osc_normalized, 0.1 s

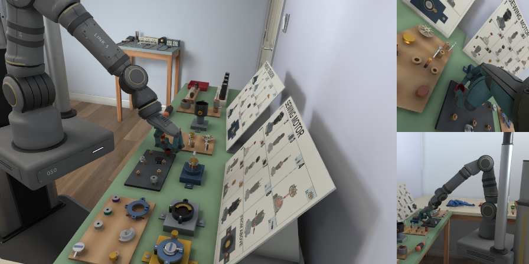R 434 149 21, 0 0 -100, 99 13 0, 8, tips 15 24 91, 15 52 92, 6 36 57. Base. Camera 813 -361 411, -44 78 -45, 84 53 9

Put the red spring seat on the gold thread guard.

[0.068, -0.018, 0.084, 0.000, 0.000, 0.000, 1.00, 0.000, 0.000, 0.000, 0.000, 0.000, 0.000, 0.000, 0.000, 0.000, 0.000, 0.000, 0.000]
